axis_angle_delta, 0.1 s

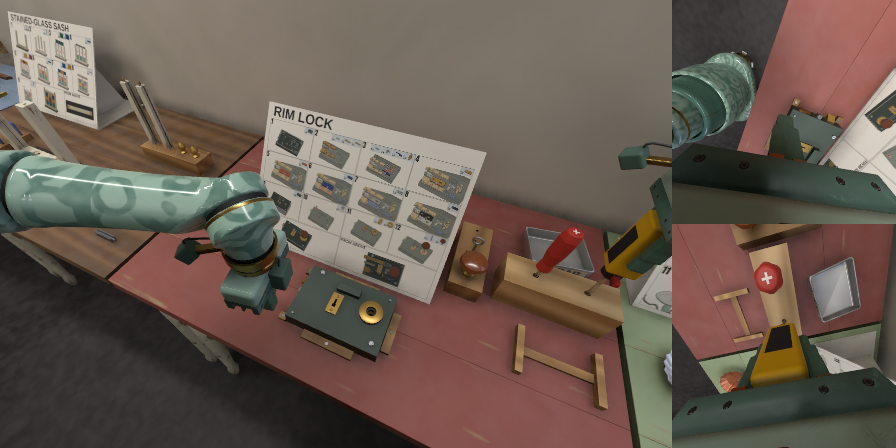R 441 -449 194, 0 0 -100, 90 -43 0, 42. L 404 107 112, 0 0 -100, 97 -25 0, 0. Base. Head 0 48. Camera 164 -1 565, 67 0 -74, 0 -100 0

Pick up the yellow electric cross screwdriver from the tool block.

right position: 0.0 0.2 3.6; rotation: 0.95 -0.12 0.28 0.3; gripper: 3.2
left position: 0.0 0.0 0.0; gripper: 0.0
base: 0.0 0.0 0.0
